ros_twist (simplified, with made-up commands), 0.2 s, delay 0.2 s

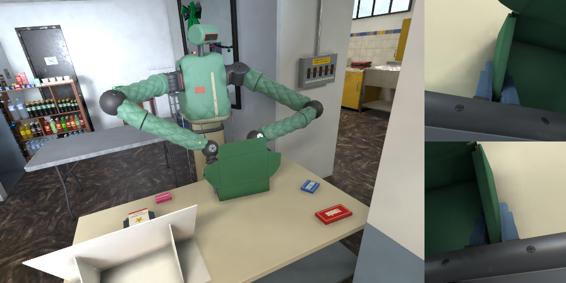R 740 -63 20, 46 2 -89, 4 -100 0, 14. L 732 174 35, 47 3 -88, 4 -100 -1, 9. Base. Camera 1653 -169 676, -91 10 -39, 15 98 -10

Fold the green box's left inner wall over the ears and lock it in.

right_twist: {linear: {x: 0.000, y: 0.000, z: 0.000}, angular: {x: 0.00, y: 0.00, z: 0.00}}
right_gripper: {position: 0.014}
left_twist: {linear: {x: -0.001, y: -0.001, z: 0.011}, angular: {x: 0.01, y: 0.00, z: 0.02}}
left_gripper: {position: 0.008}
cmd_vel: {linear: {x: 0.000, y: 0.000}, angular: {z: 0.00}}
